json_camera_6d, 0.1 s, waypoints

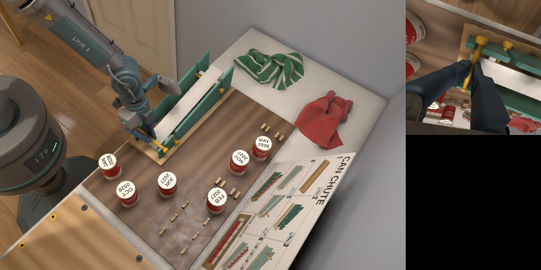R -165 4 933, 12 62 78, 62 -66 43, 6. Base. Camera 885, 5 -51 -86
{"arm": {"position": [-0.165, 0.004, 0.933], "rotation": [-0.780, -0.429, 0.456, 0.615, -0.659, 0.432], "gripper": 0.006}, "base": [0.000, 0.000, 0.000]}

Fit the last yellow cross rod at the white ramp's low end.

{"arm": {"position": [-0.163, 0.005, 0.933], "rotation": [-0.776, -0.433, 0.458, 0.620, -0.657, 0.429], "gripper": 0.000}, "base": [0.000, 0.000, 0.000]}
